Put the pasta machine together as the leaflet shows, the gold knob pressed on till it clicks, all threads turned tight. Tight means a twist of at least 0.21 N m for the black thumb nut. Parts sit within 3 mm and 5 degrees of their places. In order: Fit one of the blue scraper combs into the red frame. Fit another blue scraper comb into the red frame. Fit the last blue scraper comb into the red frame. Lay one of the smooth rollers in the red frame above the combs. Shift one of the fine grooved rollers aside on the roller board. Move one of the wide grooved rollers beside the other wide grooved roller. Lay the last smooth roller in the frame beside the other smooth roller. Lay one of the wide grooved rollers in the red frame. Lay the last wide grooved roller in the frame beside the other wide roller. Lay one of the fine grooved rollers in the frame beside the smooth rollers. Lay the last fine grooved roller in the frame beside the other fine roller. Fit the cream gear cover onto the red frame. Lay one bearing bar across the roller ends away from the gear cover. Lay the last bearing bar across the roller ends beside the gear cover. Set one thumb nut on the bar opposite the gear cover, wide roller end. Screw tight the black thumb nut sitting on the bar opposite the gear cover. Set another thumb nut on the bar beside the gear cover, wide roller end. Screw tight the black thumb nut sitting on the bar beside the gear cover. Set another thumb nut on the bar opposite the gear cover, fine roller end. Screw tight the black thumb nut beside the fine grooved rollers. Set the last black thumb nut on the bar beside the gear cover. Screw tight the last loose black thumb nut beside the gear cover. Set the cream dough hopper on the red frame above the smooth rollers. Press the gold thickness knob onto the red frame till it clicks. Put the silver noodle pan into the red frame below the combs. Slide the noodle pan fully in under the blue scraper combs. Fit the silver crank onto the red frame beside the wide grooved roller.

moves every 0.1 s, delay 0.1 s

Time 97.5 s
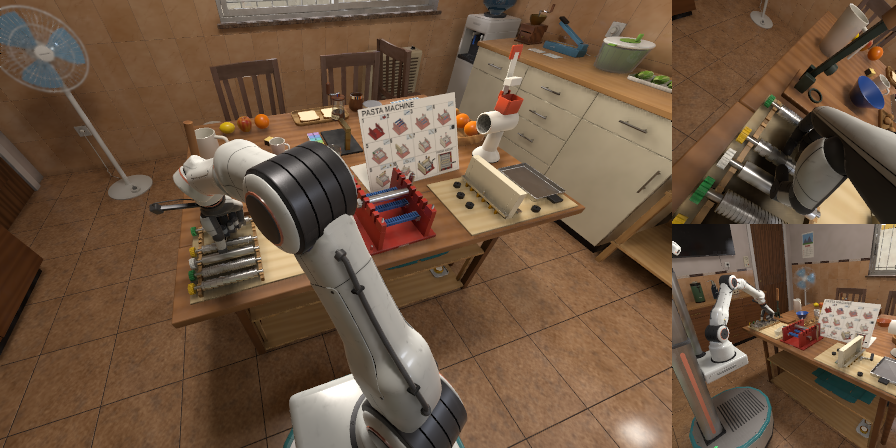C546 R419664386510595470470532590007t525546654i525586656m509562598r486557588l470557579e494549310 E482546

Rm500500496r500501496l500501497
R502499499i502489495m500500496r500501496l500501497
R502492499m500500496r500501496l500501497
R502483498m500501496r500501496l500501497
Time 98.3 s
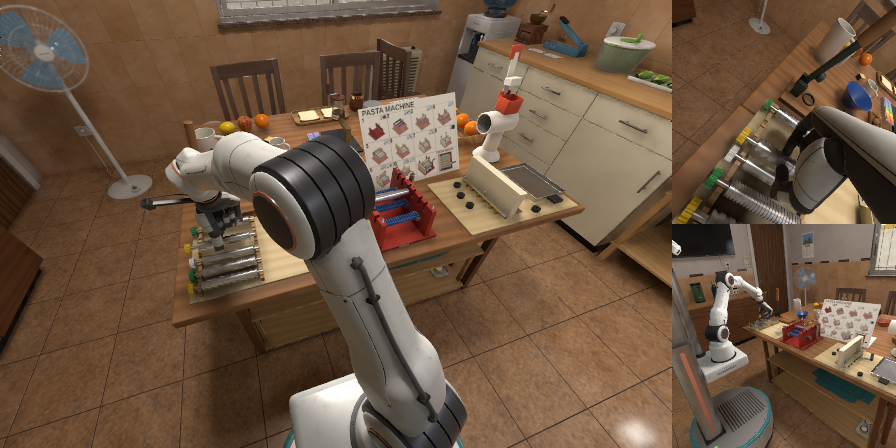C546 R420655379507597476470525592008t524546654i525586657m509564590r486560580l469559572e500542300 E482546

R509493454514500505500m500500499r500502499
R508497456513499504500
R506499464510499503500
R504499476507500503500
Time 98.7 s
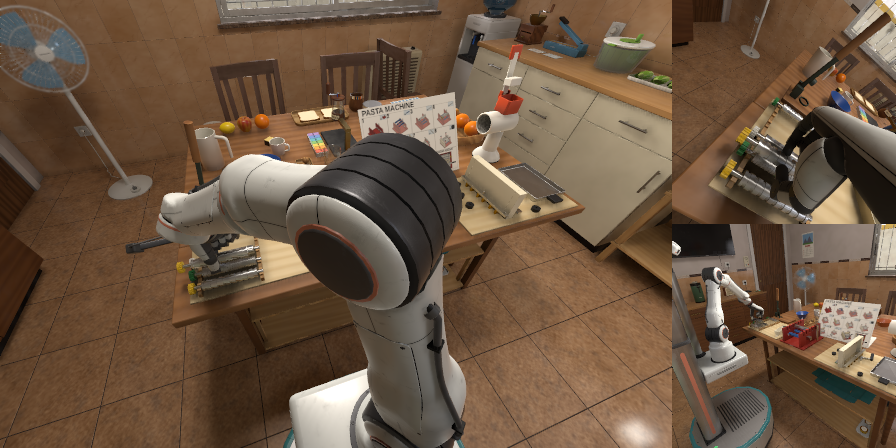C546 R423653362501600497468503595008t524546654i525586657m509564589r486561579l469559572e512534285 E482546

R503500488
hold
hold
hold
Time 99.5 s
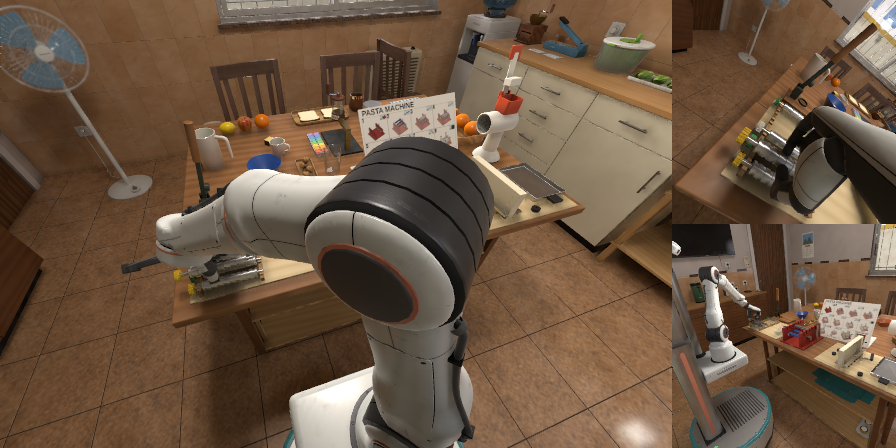C546 R423653359499600499468500595008t524546654i525586657m509564589r486561579l469559572e514533283 E482546

R501509502501501501500
R501513501
R501513500
R501511500
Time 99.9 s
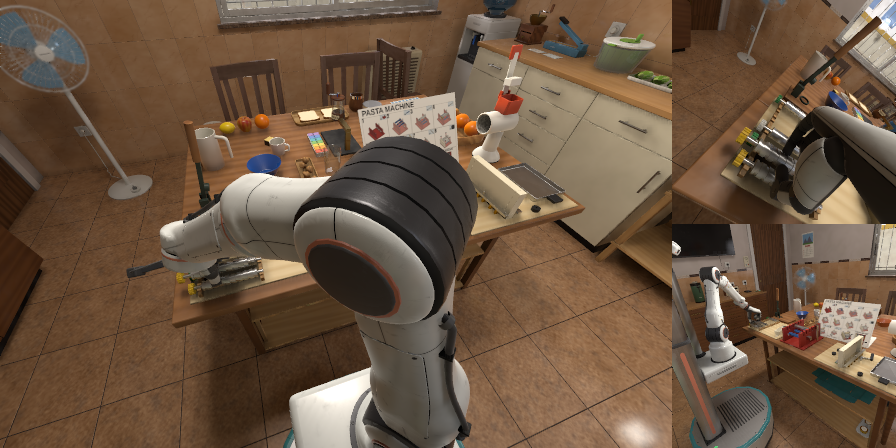C546 R423659359499600500469500595008t524546654i525586657m509564589r486561579l469559572e511534285 E482546

R501506500
R502503499
hold
R502503500500500499500
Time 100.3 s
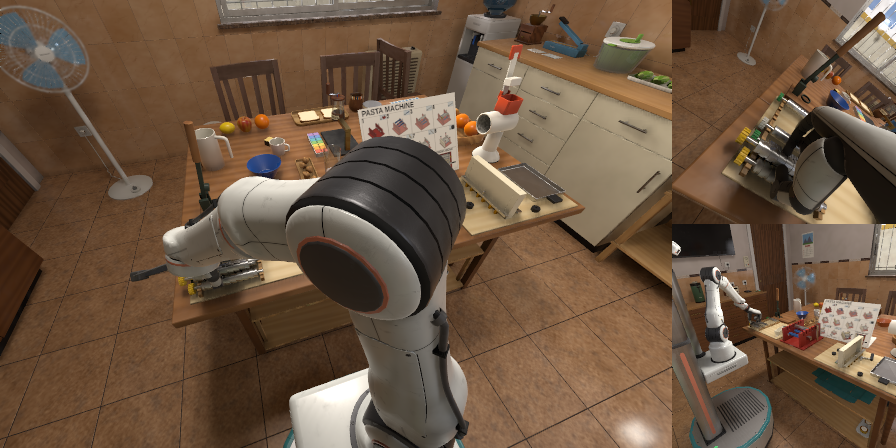C546 R423660360498600501469499595008t524546654i525586656m509564589r486561579l469559572e510535285 E482546

hold
hold
R501499500500500500500
hold
hold
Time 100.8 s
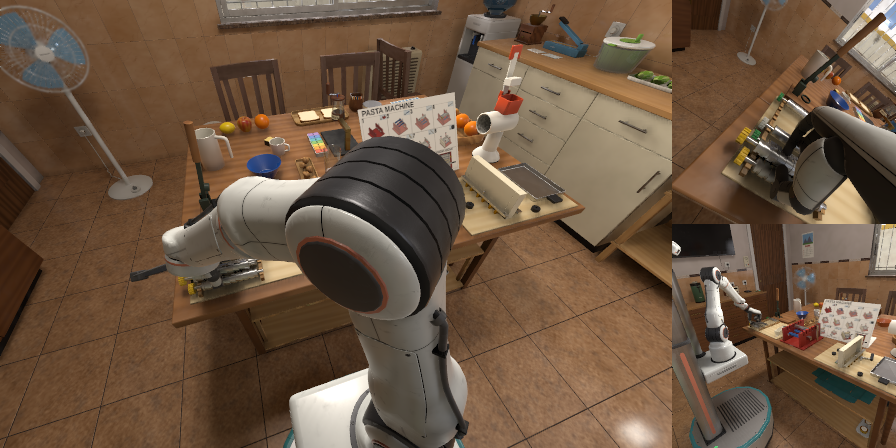C546 R423660360499600501469499595008t524545654i525586656m509564589r486561579l469559572e510535285 E482546

R501499500t502512495
hold
hold
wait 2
Rt502511495i502490496
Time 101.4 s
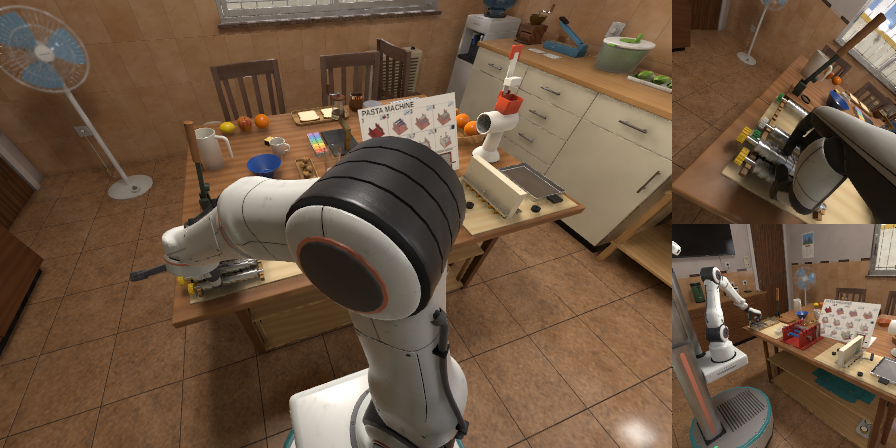C546 R423660360499600501469499595008t525545654i525586656m509564589r486561579l469559572e510535285 E482546

Rt501505498i501495498
Rt500499500i499500500
Ri500501500
Rt500498500i500502500
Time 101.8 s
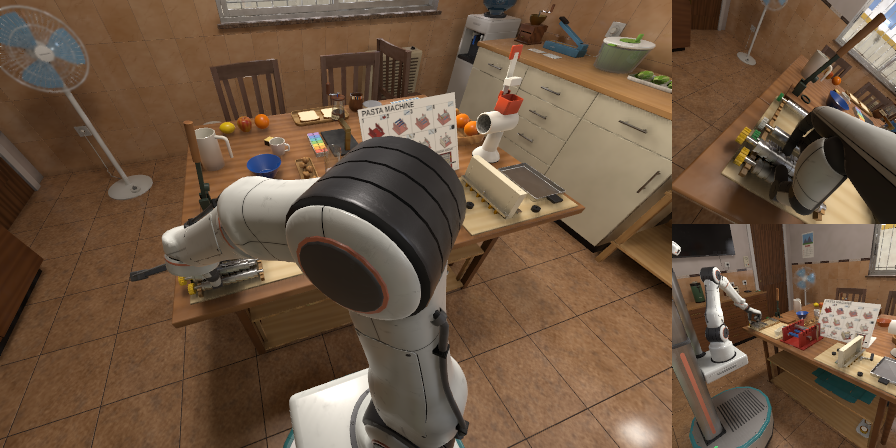C546 R423660360499600501469499595010t525544655i525586656m509564589r486561579l469559572e510535285 E482546

Rt500498500i500503500r501500500l499500500
Rt500498500
Rt500498500
Ri500501500r499500500l501500500
hold
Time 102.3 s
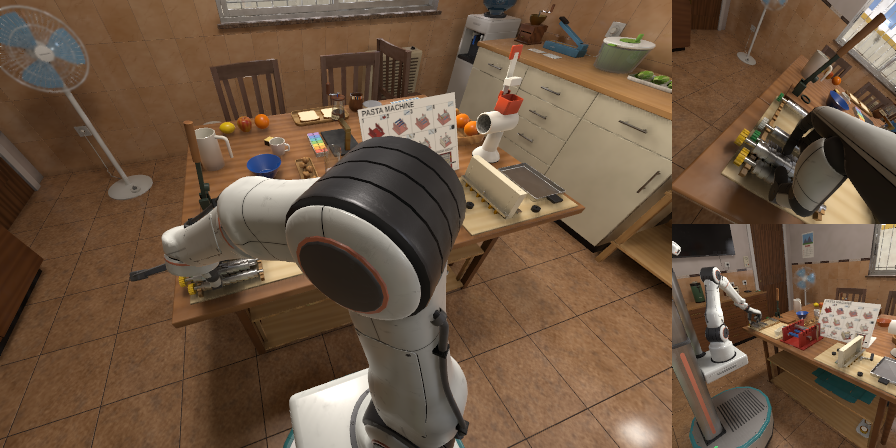C546 R423660360499600501469499595014t525541654i525590656m509564589r486561579l468559572e510535285 E482546

Ri500501500
Ri499501500
hold
Ri499501500
R502496499
R502492499
R502484501499500500500t500501500m500499506r500499502l501498505
R501476505497500499500i500501500m500499508r500497509l501498504
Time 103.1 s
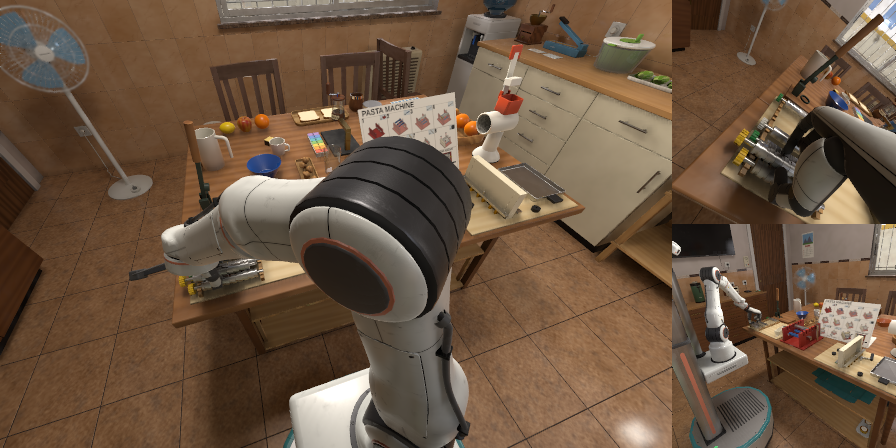C546 R424658359499600500469499595015t525541654i525590656m509564589r486561579l468559572e512534284 E482546

R501478513494500497500m500499508r500499507l501498508
R500490522489500495500m500500509r500499504l501499504
R500499528486500495500m500500508r500497505
R500502529485500495500m500500503r500497505l500500502
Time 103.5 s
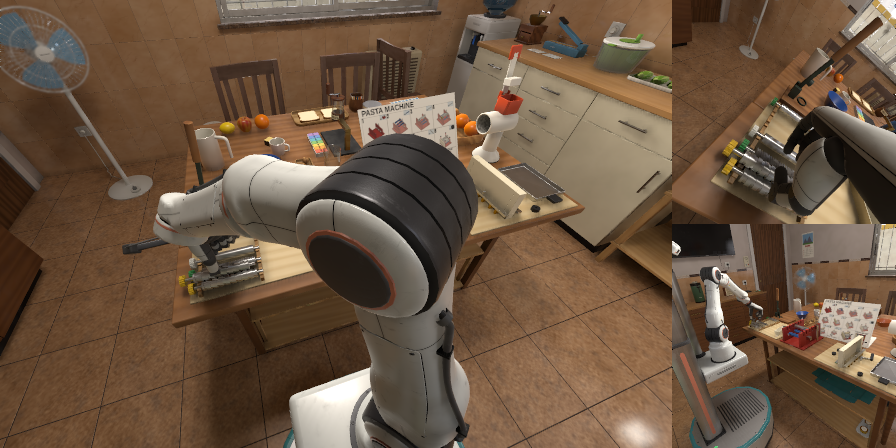C546 R423651366504599488470513594014t525542654i525592656m509562601r486559587l469556579e508536290 E482546

R500504529486499495500m500500503
R500508526487499495500r500500503l500500502
R501513518491500497500r500501502l501500502
R502516508l501500502
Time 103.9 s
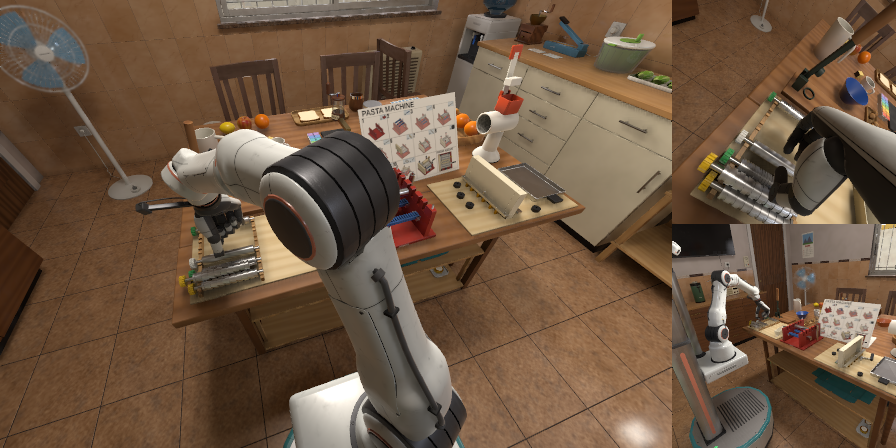C546 R423655377512593466471536589014t525542654i525592656m509562605r486556593l469556582e499543303 E482546

R502512501500500500500l501500502
Rl500499502
R501500499501500501500
R501499499
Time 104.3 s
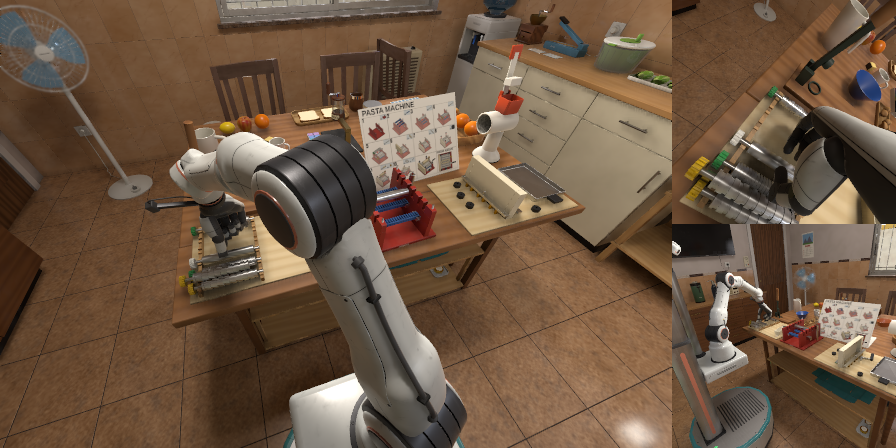C546 R424658377512593465471537588014t525542654i525592656m509562605r486557594l470556584e498544305 E482546

hold
Rl501500500
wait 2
R498502498
R496505497
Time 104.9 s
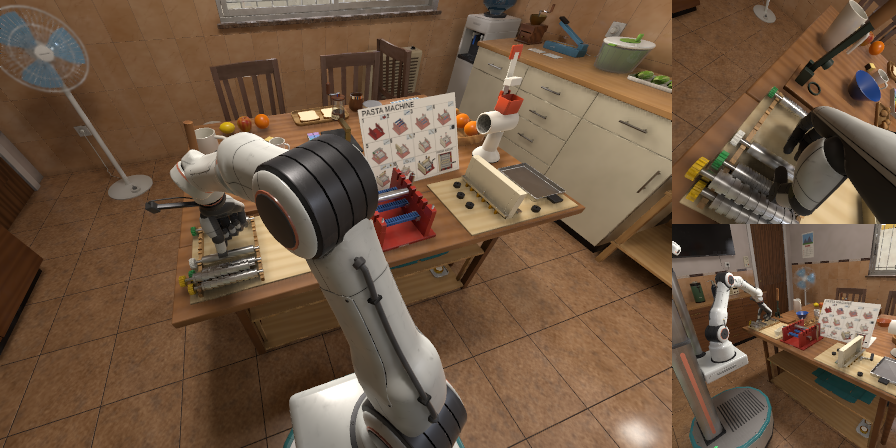C546 R423659377511593466471536589014t525542654i525592656m509562605r486557594l470555584e498544305 E482546

R498508496
R501509496
R502509495
R502507496
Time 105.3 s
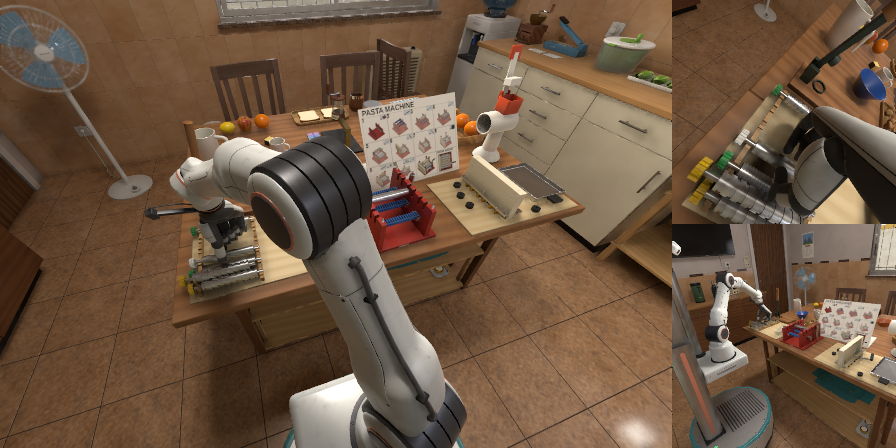C546 R423664375512593466471536589014t525542654i525592656m509562605r486557594l470555584e497545305 E482546

R502504498
hold
hold
Rt499502500i500498500
Rt499505500i500496500
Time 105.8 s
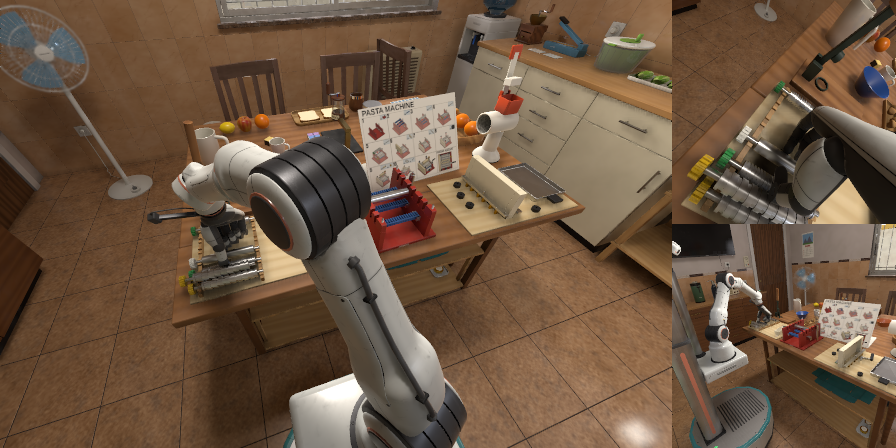C546 R423664375511593466471536589013t525542654i525592656m509562605r486557594l470555584e497545305 E482546

Ri500495500
Rt500499500i500495500
Rt500500499i500499499
R501499499t501505497i501495497m500500497r500500497l500500497
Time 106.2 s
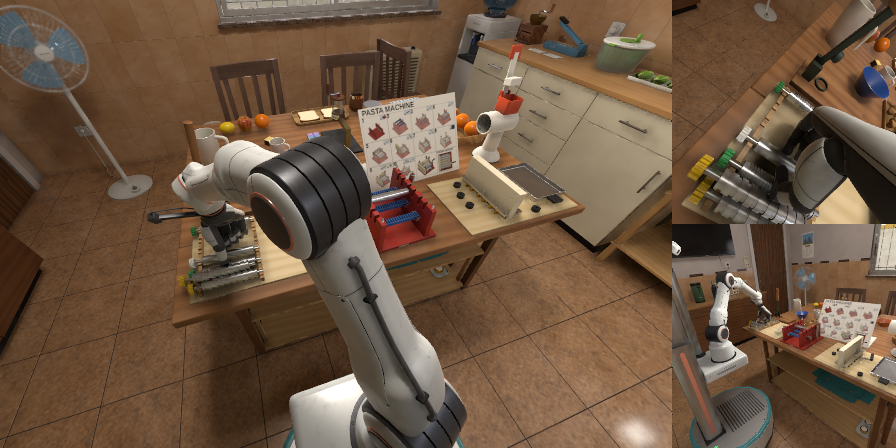C546 R423664375511593466471536589010t524544654i525588656m509562605r486557594l470555584e497545305 E482546

Rt502511496i502491495m500499495r500500496l501500496
Ri502490496r500500496
Rt501511497i502489496m500500495r500500496l501501496
Rm500500495r500500496
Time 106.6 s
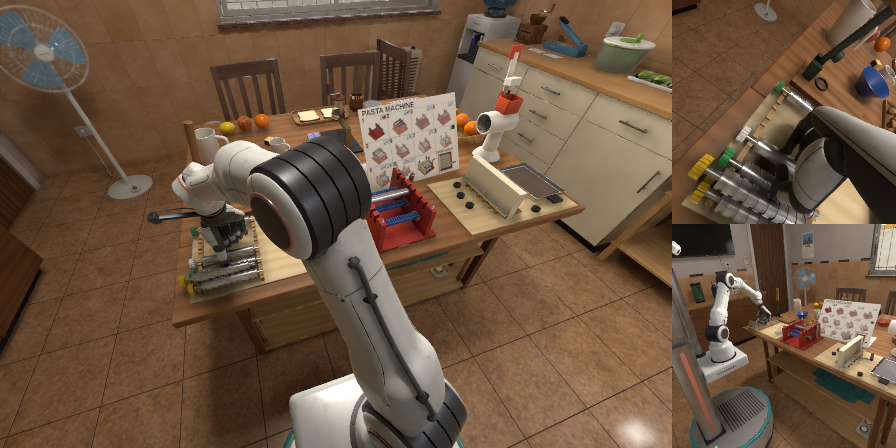C546 R423664375511593466471536589007t525546654i525587656m509561600r486557589l470556580e497545305 E482546

Rt501511496r500500496l501501497
Rm500500496r499501496l500501497
Rm500500496r499501496l500501497
R501497500
